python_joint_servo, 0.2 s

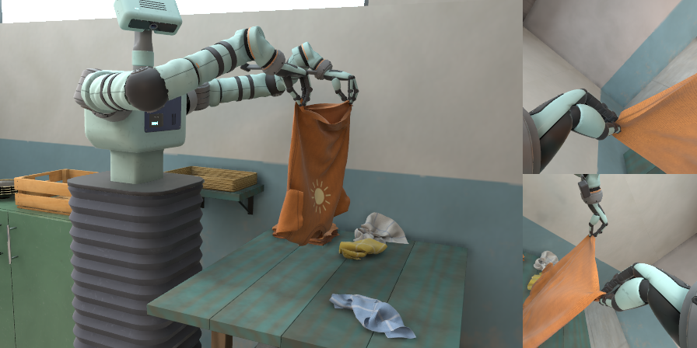R joints 79 49 -46 100 94 -69 39, 523 -30 1307, 23 25 -94, 63 70 34, 0, tips 13 35 104, 19 46 105, 3 39 105. L joints 81 68 -54 102 79 -86 82, 583 235 1309, 34 1 -94, -94 -3 -34, 0, tips 12 -32 104, 18 -41 105, 4 -40 104. Torso joints 383. Base. Camera 943 -1232 1324, -40 90 -16, 91 41 3
right.servo_j([1.378, 0.862, -0.797, 1.752, 1.643, -1.210, 0.689])
right.gripper.move(0.000)
right.move_thumb(0.013, 0.035, 0.104)
right.move_index(0.019, 0.046, 0.105)
right.move_middle(0.003, 0.039, 0.105)
left.servo_j([1.408, 1.182, -0.943, 1.788, 1.372, -1.494, 1.435])
left.gripper.move(0.000)
left.move_thumb(0.012, -0.032, 0.104)
left.move_index(0.018, -0.041, 0.105)
left.move_middle(0.004, -0.040, 0.104)
torso.move(0.383)
base.move(0.000, 0.000, 0.000)

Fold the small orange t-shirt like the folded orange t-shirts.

right.servo_j([1.426, 0.860, -0.831, 1.836, 1.573, -1.253, 0.882])
right.move_thumb(0.018, 0.072, 0.080)
right.move_index(0.016, 0.023, 0.092)
right.move_middle(0.006, 0.025, 0.096)
left.servo_j([1.382, 1.202, -0.900, 1.727, 1.419, -1.369, 1.220])
left.move_thumb(0.019, -0.071, 0.080)
left.move_index(0.014, -0.014, 0.088)
left.move_middle(0.004, -0.028, 0.097)
